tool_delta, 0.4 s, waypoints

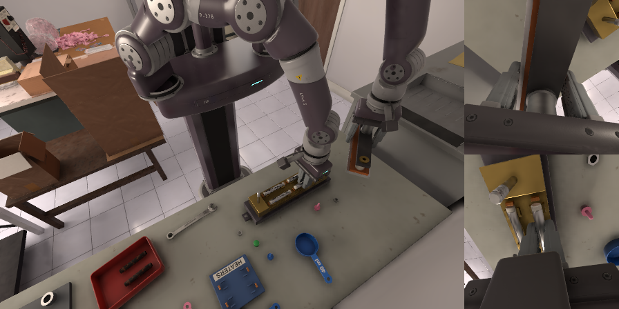R 174 557 351, -1 100 0, 47 1 -88, 11. L 340 471 431, 0 100 1, -91 0 41, 56. Base. Camera 1436, -7 76 65, 100 9 0

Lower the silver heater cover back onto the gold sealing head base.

R500500508500500500489 L500500496500500500490 B500500500
